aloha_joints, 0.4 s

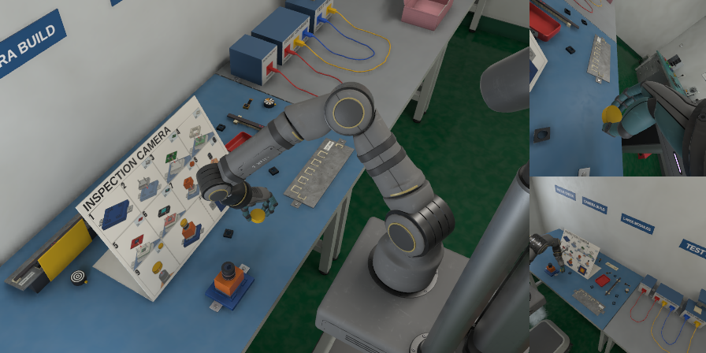R joints 20 42 46 102 132 -88 -13, 414 24 119, 0 -1 -100, -51 -86 0, 29, tips 12 17 104, 19 58 105, 4 59 105. Torso joints 576. Base. Camera 15 658 1092, 34 -57 -75, -86 -51 0
[0.341, 0.738, 0.801, 1.777, 2.307, -1.542, -0.223, 0.37, 0.012, 0.017, 0.104, 0.019, 0.058, 0.105, 0.004, 0.059, 0.105, 0.576, 0.000, 0.000, 0.000]

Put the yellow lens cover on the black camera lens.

[0.001, 0.899, 0.830, 1.513, 2.395, -1.703, -0.027, 0.18, 0.015, 0.038, 0.099, 0.018, 0.045, 0.101, 0.003, 0.051, 0.102, 0.576, 0.000, 0.000, 0.000]
